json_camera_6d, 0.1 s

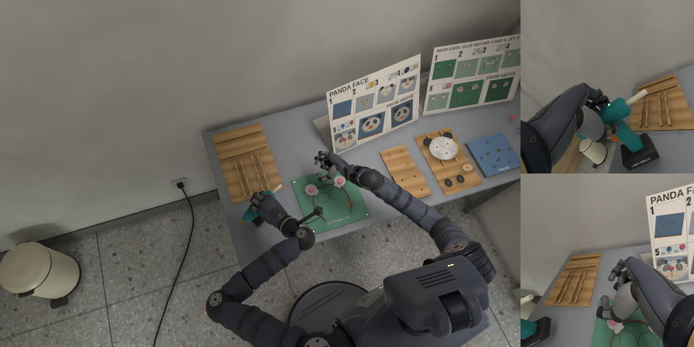R 202 -14 1397, -75 33 57, -10 -91 39, 19, tips 17 23 106, 17 71 108, 7 43 74, -10 40 66, -21 39 60. L 13 102 1314, -35 -3 94, 60 77 25, 35, tips 16 -24 124, 21 -74 126, 4 -75 126, -13 -75 121, -28 -70 109. Base. Camera 1440, -1 -40 -92
{"right": {"position": [0.202, -0.014, 1.397], "rotation": [-0.653, -0.239, -0.719, -0.100, -0.914, 0.394], "gripper": 0.019, "thumb": [0.017, 0.023, 0.106], "index": [0.017, 0.071, 0.108], "middle": [0.007, 0.043, 0.074], "ring": [-0.010, 0.040, 0.066], "little": [-0.021, 0.039, 0.060]}, "left": {"position": [0.013, 0.102, 1.314], "rotation": [0.725, -0.643, 0.246, 0.595, 0.765, 0.246], "gripper": 0.035, "thumb": [0.016, -0.024, 0.124], "index": [0.021, -0.074, 0.126], "middle": [0.004, -0.075, 0.126], "ring": [-0.013, -0.075, 0.121], "little": [-0.028, -0.070, 0.109]}, "base": [0.000, 0.000, 0.000]}

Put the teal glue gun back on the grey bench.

{"right": {"position": [0.203, -0.014, 1.397], "rotation": [-0.652, -0.239, -0.719, -0.100, -0.914, 0.394], "gripper": 0.019, "thumb": [0.017, 0.022, 0.107], "index": [0.016, 0.071, 0.107], "middle": [0.007, 0.043, 0.074], "ring": [-0.010, 0.040, 0.065], "little": [-0.021, 0.039, 0.059]}, "left": {"position": [0.013, 0.112, 1.332], "rotation": [0.726, -0.632, 0.272, 0.583, 0.775, 0.244], "gripper": 0.020, "thumb": [0.019, -0.065, 0.106], "index": [0.021, -0.050, 0.119], "middle": [0.004, -0.066, 0.123], "ring": [-0.013, -0.070, 0.120], "little": [-0.027, -0.069, 0.109]}, "base": [0.000, 0.000, 0.000]}
